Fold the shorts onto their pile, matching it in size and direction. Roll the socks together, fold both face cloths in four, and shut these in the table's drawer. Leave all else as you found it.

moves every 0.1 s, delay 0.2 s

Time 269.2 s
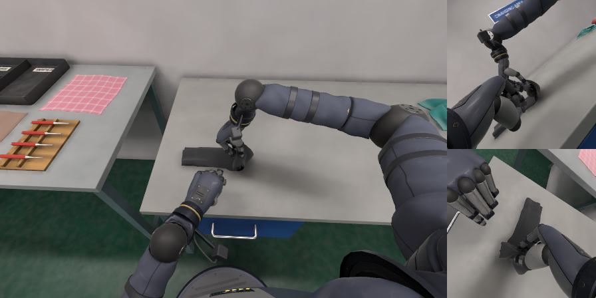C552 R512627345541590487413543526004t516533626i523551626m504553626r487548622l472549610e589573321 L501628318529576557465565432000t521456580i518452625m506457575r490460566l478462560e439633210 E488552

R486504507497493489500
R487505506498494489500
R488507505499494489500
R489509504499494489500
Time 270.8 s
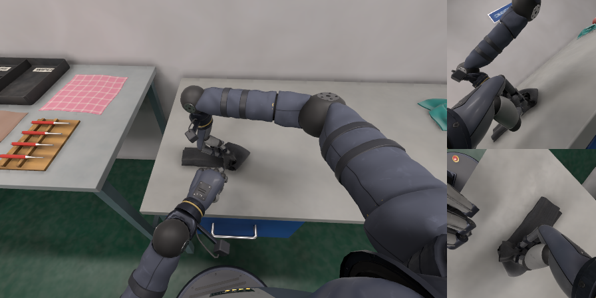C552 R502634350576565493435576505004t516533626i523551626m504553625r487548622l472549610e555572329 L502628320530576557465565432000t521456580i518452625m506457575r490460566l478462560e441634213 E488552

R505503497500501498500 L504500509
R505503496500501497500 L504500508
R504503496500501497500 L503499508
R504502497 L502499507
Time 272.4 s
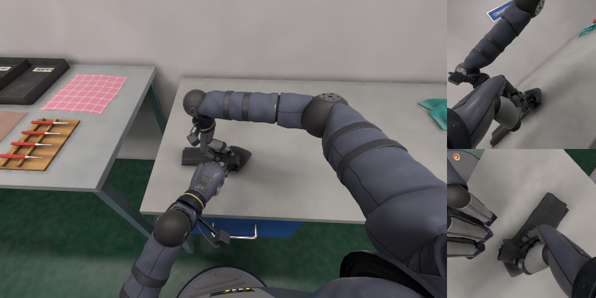C552 R505635348577563491438578507024t515528624i521567627m504566625r487565622l472568610e556572329 L503627324530577557464564432000t521456580i518452625m506457575r490460566l478462560e441634217 E488552

R489499501500500506500 L495500493
R489499501501500506500 L496500493
R489498501501500508500 L497500496
R489497501501500509500
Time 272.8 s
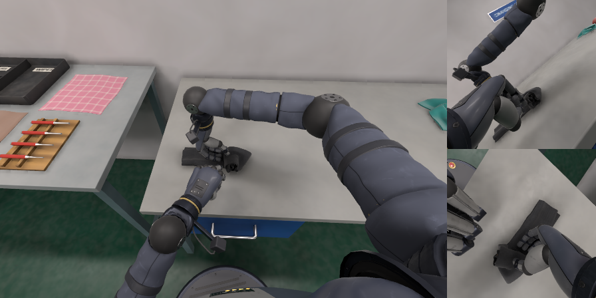C552 R500635349571570492430571508027t515526624i521567625m504568625r487568621l472569610e557573328 L500627321530577557464564432000t521456580i518452625m506457575r490460566l478462560e438634214 E488552

R490494501501500510500
R491490501501500511500
R493486501501500513500
R496483500502500515500
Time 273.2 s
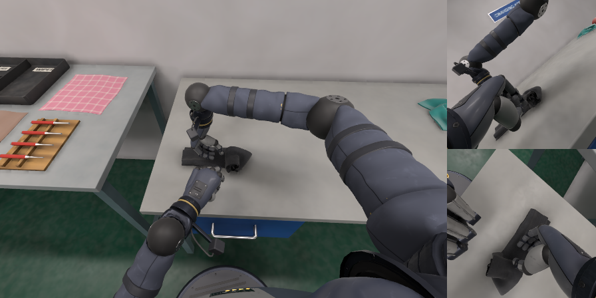C552 R495634349561579493422562509027t515526624i521567625m504568625r487568621l472569610e559573328 L500627320530577557465564432000t521456580i518452625m506457575r490460566l478462560e437634213 E488552

R501480500502500516500e530496497
R505481500501500515500
R504488500501500509500
hold
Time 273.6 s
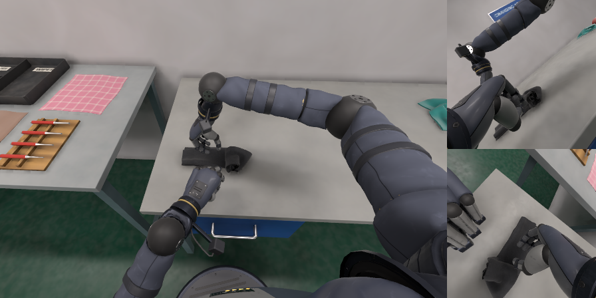C552 R493627349543590495410543510027t515526624i521567625m504568625r487568621l472569610e569573327 L500627320530577557464564432000t521456580i518452625m506457575r490460566l478462560e438634213 E488552

R499500500
hold
R501499500t500496500i500505500m500504500r500505500l500505500
R504497499500501503500t500487500i500513500m500513500r500513500l501513499
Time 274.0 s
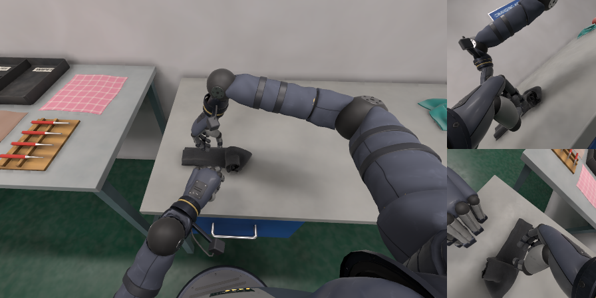C552 R493624349535593496407535510027t515526624i521567625m504568625r487568621l472569610e574572326 L500627320530577557464564432000t521456580i518452625m506457575r490460566l478462560e438634213 E488552

R508495499501501508500t500482500i500518500m500518500r500518500l500516500
R513494498501502512500l501511500
R516493498501502514500
R518494497502502515500l500503500
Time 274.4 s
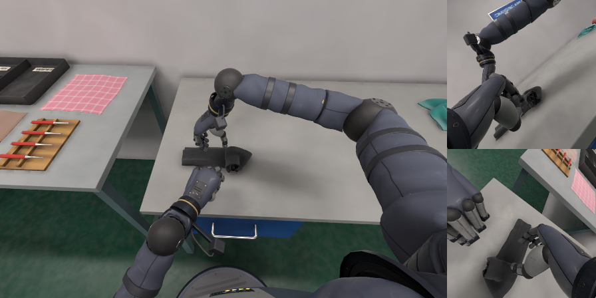C552 R495622349528596497405528512056t515512625i521583625m504583625r487583621l472585610e578573325 L500627320530577557465564432000t521456580i518452625m506457575r490460566l478462560e438634213 E488552

R518496498502502516500
R518499498502503516500
R518500497503503515500
R519501497503503515500
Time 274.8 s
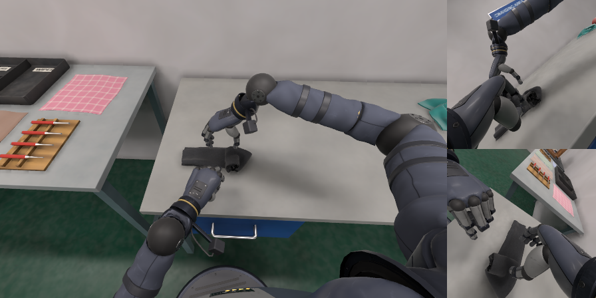C552 R502620348504600499401504516064t515507624i521586625m504586625r487587621l472589609e595576317 L500627320530577557464564432000t521456580i518452625m506457575r490460566l478462560e437634213 E488552

R518502498502504515500
R515503498502503512500
R510503498501502508500
R504502500
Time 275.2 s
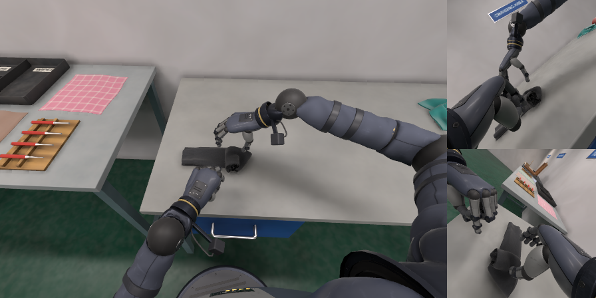C552 R509621347482598504404481521064t515507624i521586625m504586625r487587621l472589609e609579305 L500627320530577557464564432000t521456580i518452625m506457575r490460566l478462560e437634213 E488552

R501501500500500501500
hold
R500500500
Rt500497500i500504500m500504500r500504500l500503499
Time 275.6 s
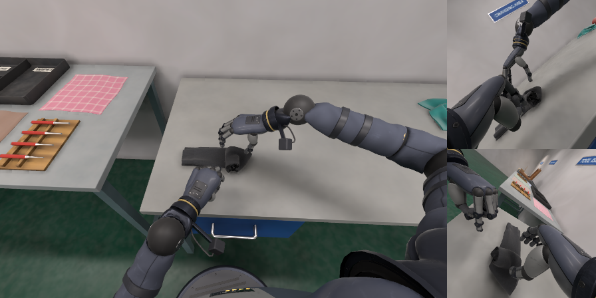C552 R511621347476597505405476522064t515507624i521586625m504586625r487587621l472589609e614579301 L500627320530577557464564432000t521456580i518452625m506457575r490460566l478462560e438634213 E488552

R501503500501498501500t500488500i500512500m500512500r500511500l500509496
R503508501501496503500t500483499i500517500m500517500r500516500l500511495
R505513501501495505500
R505515501501494506500r500507500l500507497
R503517501501495504500l499507497
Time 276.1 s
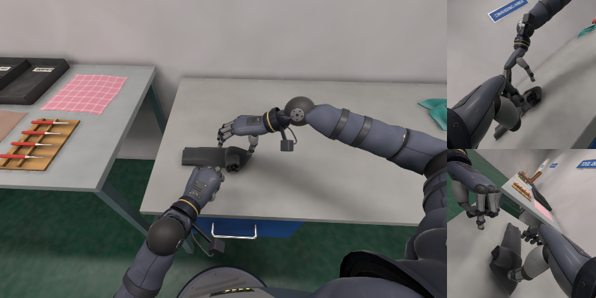C552 R511622347475597505405475519080t515499625i521595625m504595626r487595621l473593608e614580300 L500627320530577557464564432000t521456580i518452625m506457575r490460566l478462560e438634213 E488552

R500518500501497502500
R500518499e497505500
R500517500
R500513500
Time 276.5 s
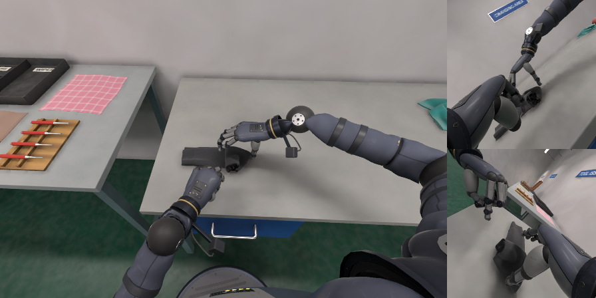C552 R513630348468595504406468511096t515490623i521603625m504604625r487605621l472602604e613585298 L500627320530577557464564432000t521456580i518452625m506457575r490460566l478462560e437634213 E488552

R500509499
R500504500
hold
hold
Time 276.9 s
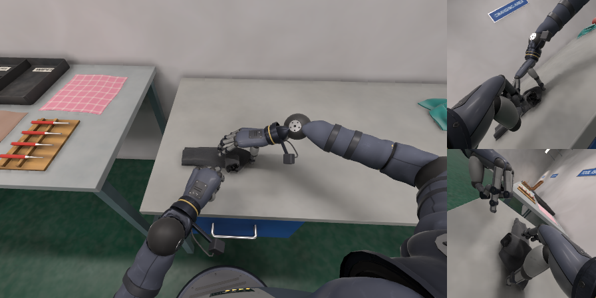C552 R513636347468595504406468511096t515490623i521603625m504604625r487605621l472603603e613587298 L500627320530577557464564432000t521456580i518452625m506457575r490460566l478462560e437634213 E488552

R499499500t500508501i500497500m500496500r500495500l500499501
Rt500516501i500489500m500488500r500488500l500493504
R498498500m500488500r500488500l500492504
R498498500t500511500i500493499m500488500r500488500l501490504
R498498500t500512500i500491499m500488500r500488500l500489503
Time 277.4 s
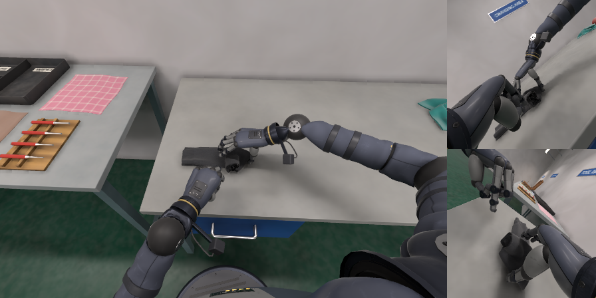C552 R512636348468595504406468511086t515498624i521598627m504599625r487599622l472600605e612587298 L500627320530577557464564432000t521456580i518452625m506457575r490460566l478462560e437634213 E488552

R498499500t500514500i500488500m500488500r500488500l500488501
R498499500t500513500i500489500m500488500r500488500l499491500
R498498500t500510500i500488500m500488500r500488500
R498498500t500509500i500488500m500488500r500488500l500492499
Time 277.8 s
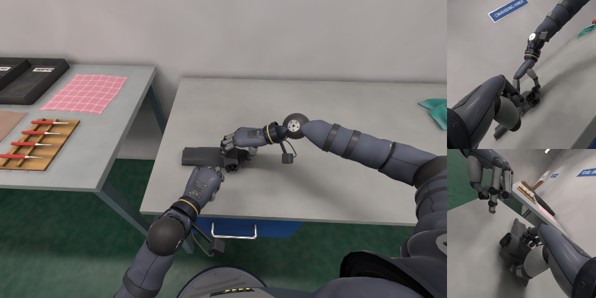C552 R512635348468595504406468511055t515514625i521584625m504583625r487583621l473584611e612587298 L500627320530577557464564432000t521456580i518452625m506457575r490460566l478462560e437634213 E488552

R498499500t500509500i500488500m500488500r500488500l500490500
R498499500t500510500i500488500m500488500r500488500l500489500
R498498500t500502499i500498499m500499499r500495500l500492500
R498498500t501507498i500496499m500498499r500495500l500492500
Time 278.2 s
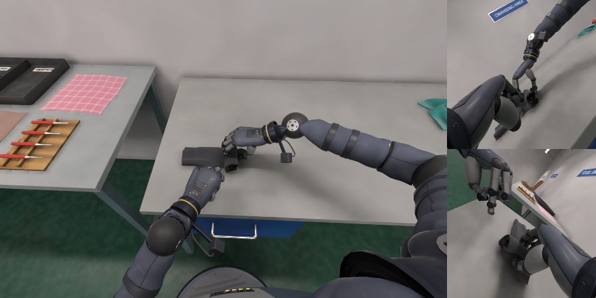C552 R511635348468595504406468511028t515526625i521569626m504568626r487568622l472573609e612587299 L500627320530577557464564432000t521456580i518452625m506457575r490460566l478462560e437634213 E488552

R498498500t501511497i500494499m500497499r500496500l500493500
hold
hold
Rm500497500r500498500l501498500
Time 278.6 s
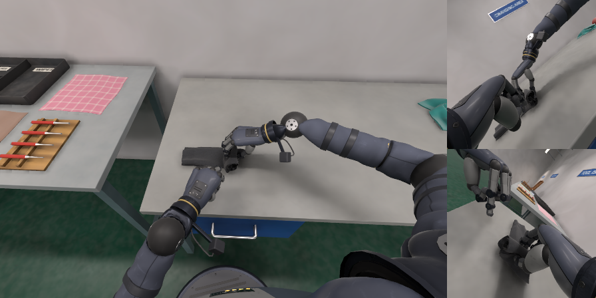C552 R510634348468595504406468511014t516534623i521563625m504562625r487560622l472562610e611586299 L500627320530577557464564432000t521456580i518452625m506457575r490460566l478462560e437634213 E488552

Rt500506499i499496499
R500500500500499499500t501508498i499495498m500497499
R499500500499499497500t501510497i499493498m500496499r500498500l500498500 L499500500
R497500501499499495500t501511496i500493498 L498500499
R495499501499499491500i500493498 L497500499
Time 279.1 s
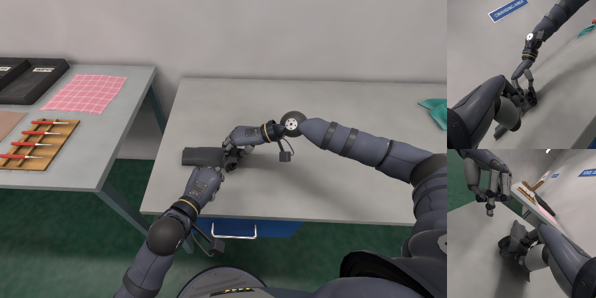C552 R510634348468595504406468510009t515536623i521561625m504560625r487557622l473558610e611586299 L500627320530577557464564432000t521456580i518452625m506457575r490460566l478462560e437634213 E488552

R494499500499499488500m500496498 L496500499
R493499501499499487500 L496500498
R493499501499499487500 L496500498
R493499500499499487500 L496500499
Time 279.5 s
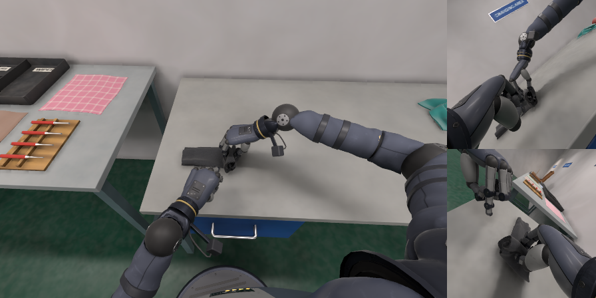C552 R509634348481598502402480509008t515537623i521560625m504559625r487555622l473557610e607584304 L499627320530577557464564432000t521456580i518452625m506457575r490460566l478462560e436634213 E488552

R493499501499499488500 L496500499
R493499501499499488500 L496500500
R493499501499499487500 L496500500
R492498501499499487500 L496500500
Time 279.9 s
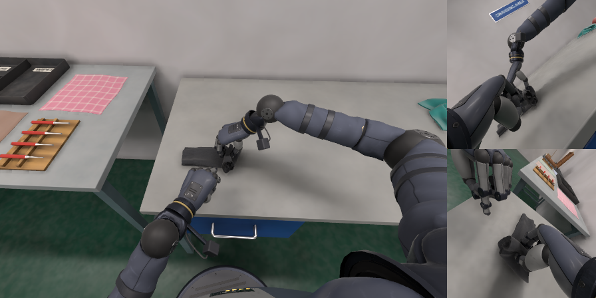C552 R506634348502600500400502508007t515537623i521560625m504559625r487555622l473557610e600582312 L497627319530577557464564432000t521456580i518452625m506457575r490460566l478462560e434633212 E488552

R492498501499500487500 L496500500
R492498500499500487500 L496500500
R492498500499499487500e475489515 L496500500
R491498501500499487500 L496500500
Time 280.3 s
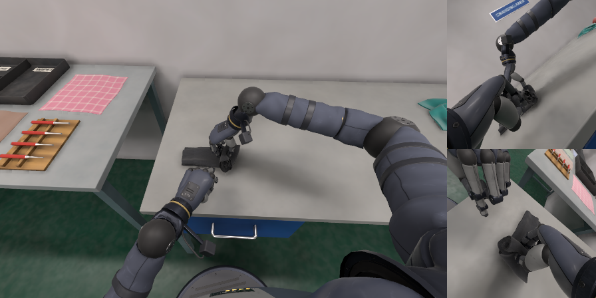C552 R504633349520598498402520507007t515537623i521560625m504558625r487555622l473557610e590579318 L495627319530577557464564432000t521456580i518452625m506457575r490460566l478462560e433633212 E488552

R491498501500500487500 L495500500
R491498500499500488500 L495499500
R492499500499499488500 L496499500
R492499501499499487500 L496500500
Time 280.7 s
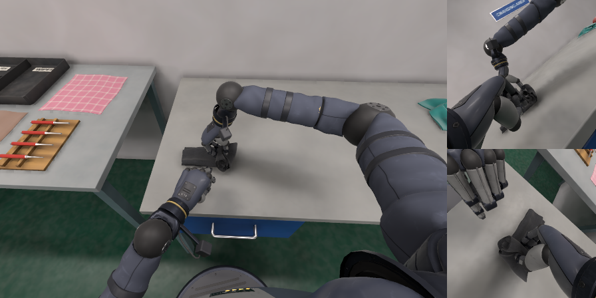C552 R500632349541591497409541506007t515537623i521559625m504558625r487555622l473557610e579575324 L493627319530577557464564432000t521456580i518452625m506457575r490460566l478462560e431633212 E488552

R492500501499499487500 L496500501
R492501500500499487500 L495500501
R492502500500500487500 L495500500
R492502500500500488500 L495499499
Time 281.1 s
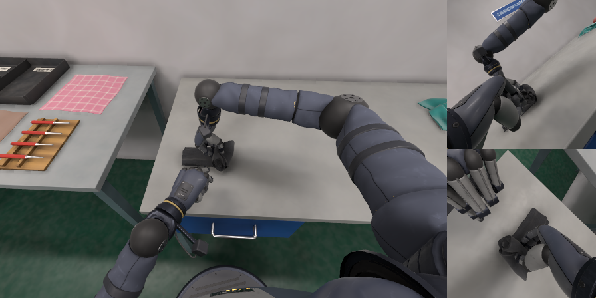C552 R498632349558581496419558504007t515537623i521559625m504558625r487555622l473557610e566573328 L491627320530577557464564432000t521456580i518452625m506457575r490460566l478462560e429632212 E488552

R493503500499499488500 L495500500
R493503501499499487500 L495500500
R493504501500499487500 L495500500
R493505500500499487500 L495500500
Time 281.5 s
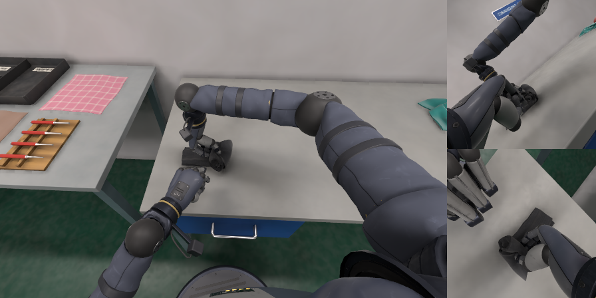C552 R495632349573569496431573503007t515537623i521559625m504558624r487555622l473557610e552571329 L489627320530577557464564432000t521456580i518452625m506457575r490460566l478462560e426632212 E488552

R493505500500499488500 L495500500
R495504500500500491500 L496500500
R497503500500500494500 L497500500
R499501500500499496500
